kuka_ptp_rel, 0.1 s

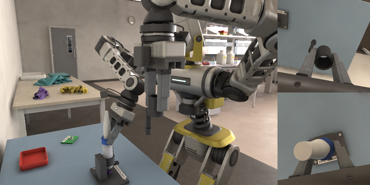R joints 120 10 -119 111 -100 69 114, 442 -24 910, 49 -10 -87, -20 -98 0, 42. L joints 136 37 -123 75 -56 98 -159, 484 261 1105, 0 0 -100, 15 99 0, 32. Torso joints 335. Base. Camera 755 553 1208, -60 -77 -20, -79 61 0

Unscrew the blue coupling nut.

R: PTP_REL {A1 0.21, A2 4.12, A3 -1.04, A4 1.83, A5 -1.37, A6 -6.30, A7 -11.97}
R: GRIP(28.8)
L: PTP_REL {A1 -0.01, A2 -0.02, A3 0.00, A4 -0.05, A5 0.01, A6 0.02, A7 -0.03}
L: GRIP(18.6)
